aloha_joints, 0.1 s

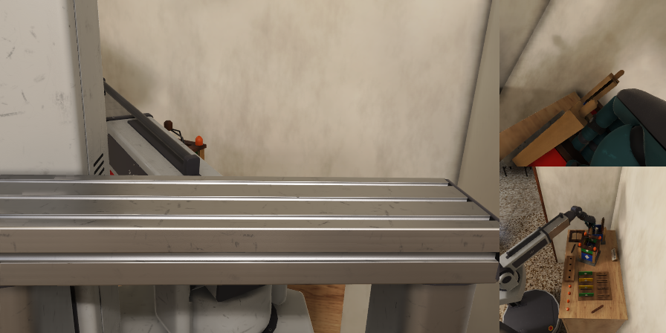R joints -32 98 164 -20 -64 30, 710 354 1087, 4 -2 -100, 100 7 4, 7, tips 15 34 122, 21 58 122, 5 54 123, -12 51 120, -28 53 107. Torso joints 693. Base. Camera -527 5 1492, 94 -6 -33, -5 -100 3
[-0.550, 1.712, 0.164, -0.348, -1.115, 0.528, 0.08, 0.015, 0.034, 0.122, 0.021, 0.058, 0.122, 0.005, 0.054, 0.123, -0.012, 0.051, 0.120, -0.028, 0.053, 0.107, 0.693, 0.000, 0.000, 0.000]

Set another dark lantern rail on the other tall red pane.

[-0.551, 1.701, 0.162, -0.350, -1.105, 0.533, 0.00, 0.014, 0.049, 0.116, 0.021, 0.049, 0.119, 0.005, 0.047, 0.119, -0.012, 0.048, 0.119, -0.028, 0.053, 0.107, 0.693, 0.000, 0.000, 0.000]
